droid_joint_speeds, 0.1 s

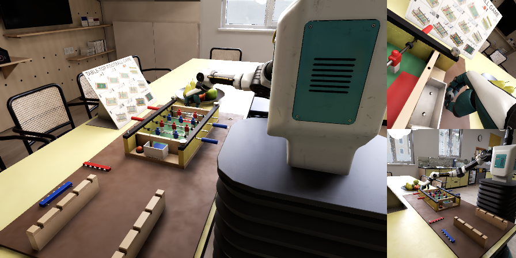R joints 17 52 61 55 -50 -10, 454 -650 790, 0 0 -100, 97 -26 0, 16, tips 15 33 124, 24 65 125, 5 62 125, -10 40 60, -21 40 54. Torso joints 335. Base. Camera 78 511 1286, 27 -85 -45, -95 -31 0

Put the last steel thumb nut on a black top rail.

[0.00, 0.01, 0.00, 0.01, 0.00, 0.00, 0.99, 0.000, 0.000, 0.000, 0.000, 0.000, 0.000, 0.000, 0.000, 0.000, 0.001, 0.010, -0.015, 0.000, 0.000, 0.000, 0.000, 0.000, 0.000, 0.00]
